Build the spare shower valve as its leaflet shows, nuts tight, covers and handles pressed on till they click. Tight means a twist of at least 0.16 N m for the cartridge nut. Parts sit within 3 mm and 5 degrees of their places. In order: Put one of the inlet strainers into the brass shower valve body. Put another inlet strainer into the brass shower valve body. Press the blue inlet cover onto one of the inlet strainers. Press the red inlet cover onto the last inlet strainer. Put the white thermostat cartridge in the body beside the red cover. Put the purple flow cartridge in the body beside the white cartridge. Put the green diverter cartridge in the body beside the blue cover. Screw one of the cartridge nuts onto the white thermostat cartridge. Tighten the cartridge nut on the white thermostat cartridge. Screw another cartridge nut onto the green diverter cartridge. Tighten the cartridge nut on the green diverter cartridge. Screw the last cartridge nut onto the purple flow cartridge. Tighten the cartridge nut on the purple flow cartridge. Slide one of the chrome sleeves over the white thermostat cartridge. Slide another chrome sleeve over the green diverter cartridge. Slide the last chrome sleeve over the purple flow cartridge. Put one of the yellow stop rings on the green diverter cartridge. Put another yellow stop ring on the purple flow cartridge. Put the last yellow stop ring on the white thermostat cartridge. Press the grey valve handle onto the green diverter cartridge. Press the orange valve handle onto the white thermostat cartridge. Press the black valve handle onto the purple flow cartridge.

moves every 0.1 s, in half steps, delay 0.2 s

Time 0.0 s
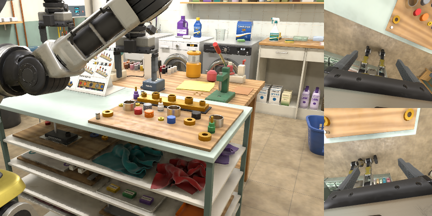C521 R480561478500600500593500464110e492501407 L407546523500600500593500464110e335503522

hold
R500494500 L500494500
R500480500e500482500 L500480500e500482500
R500464500e500464500 L500464500e500464500
R500454500e500454500 L500454500e500454500
R500452500e500454500 L500452500e500454498
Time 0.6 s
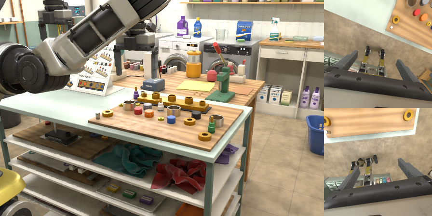C521 R480558478500600500593500464110e492500407 L407542523500600500593500464110e336502522

R500458500e500456500 L500456500e500456500
R500472500e502464500 L500472500e498466502
L500490500
hold
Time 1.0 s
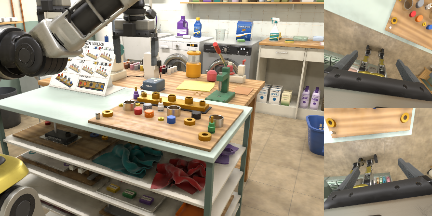C521 R480549478500600500593500464110e492490407 L407533523500600500593500464110e336492521

R500500500
hold
hold
hold
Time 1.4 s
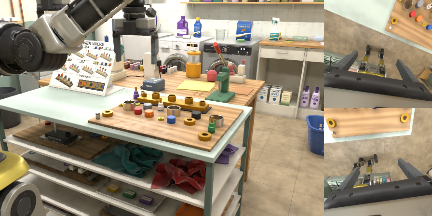C521 R480548478500600500593500464110e492488407 L407533523500600500593500464110e335490522

B500500496
B500500489
B500500481
B500500475
B500500469
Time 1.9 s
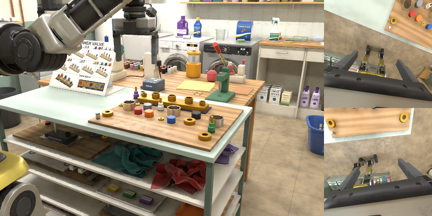C521 R480548477500600500593500462110e491488406 L408532523500600500593500463110e337490522

R500500498 B500500462
B500500455
B500500450
L502500498 B500500445
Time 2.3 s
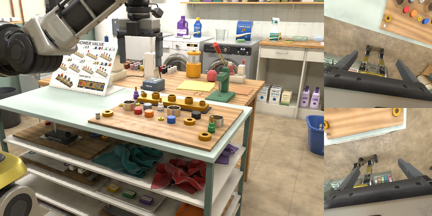C521 R484548467500600500589500454110e489488395 L416532520500600500589500454110e346490525

B500500439
R502500498 B500500434
B500500430
B500500426
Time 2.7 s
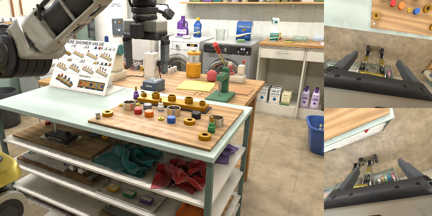C521 R489548448500600500580500440110e482488377 L431532511500600500580500440110e362490529

B500500423
B500500420
B500500418
B500500416
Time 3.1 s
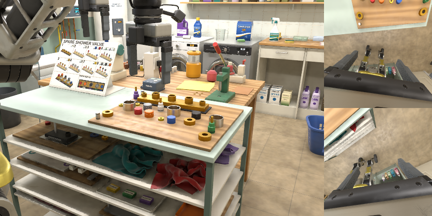C521 R491548423500600500565500424110e469488354 L448532497500600500565500424110e384490529

B500500415
B500500414
B500500414
B500500414
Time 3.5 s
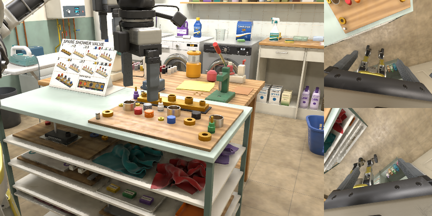C521 R487548394500600500545500410110e448488333 L463532477500600500545500411110e409490523

B500500416
B500500417
B500500420
B500500422
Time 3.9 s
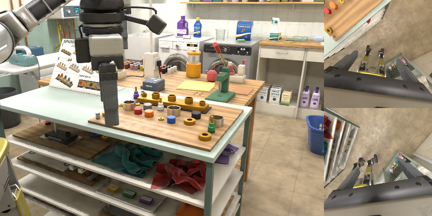C521 R474548367500600500520500402110e421488318 L473532453500600500521500402110e433490512

B500500426
B500500429
B500500434
B500500439
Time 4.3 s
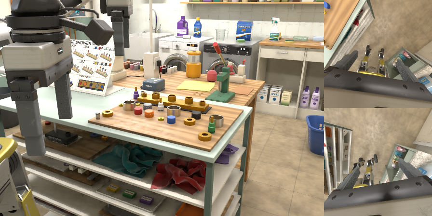C521 R458548345500600500497500400110e395488310 L476532429500600500497500400110e451490496

R500500502 B500500444
B500500449
B500500455
B500500461
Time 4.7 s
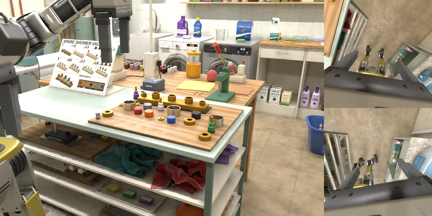C521 R441548332500600500479500402110e373488309 L474532411500600500479500402110e462490481

B500500467
L502500502 B500500474
R502500500 B500500481
B500500488
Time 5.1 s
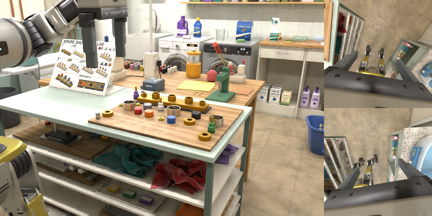C521 R429548324500600500467500406110e358488310 L472532399500600500467500406110e468490470

R502500502 L500500502
B504500504
B512500516
B521501529
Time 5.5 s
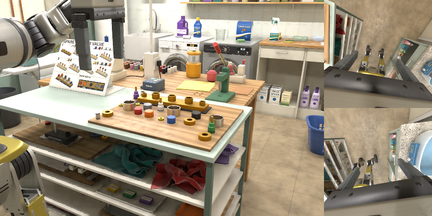C521 R425548322500600500463500407110e354488311 L471532395500600500463500407110e469490466

B530501541
R506500500 B538502552
L502500502 B545502561
B550503568
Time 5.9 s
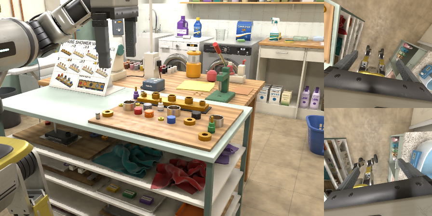C521 R440548324500600500471500404110e371488307 L480532400500600500471500404110e474490471

B553503573
R502500502 B555504577
L500500502 B556504578
B556504577
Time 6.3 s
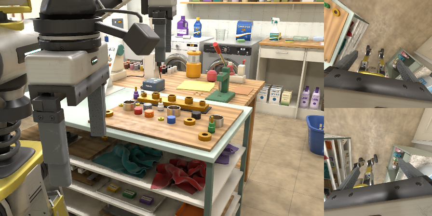C521 R480548333500600500490500401110e415488303 L504532416500600500490500400110e483490484

B554504574
B550504569
B544503562
B538502553
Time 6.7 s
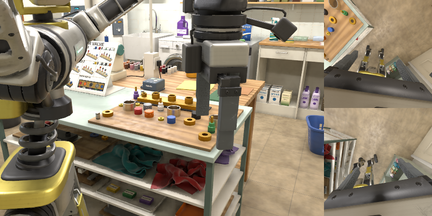C521 R522548354500600500513500401110e466487309 L526532439500600500513500401110e490490501

R496500498 B531501543
B522501531
L498500498 B513500518
R496498498 L498498496
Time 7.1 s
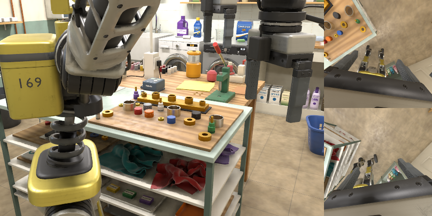C521 R548548374500600500529500404110e500487321 L538532459500600500529500404110e493490514

R496498496
R498500496
hold
hold
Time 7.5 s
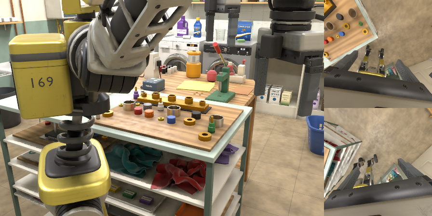C521 R553548378500600500532500405110e506488323 L541532463500600500532500405110e493490516

hold
hold
hold
L502500506
L506502516498500500500
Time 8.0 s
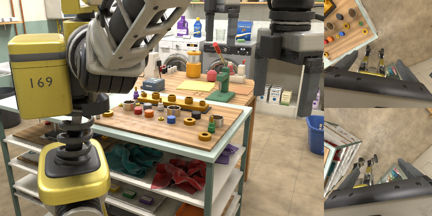C521 R552548378500600500532500405110e506488323 L540532463500600500532500405110e493490516

L510506532494502498500
L514508548492502498500
L518512564490502496500
L520516578490504496500
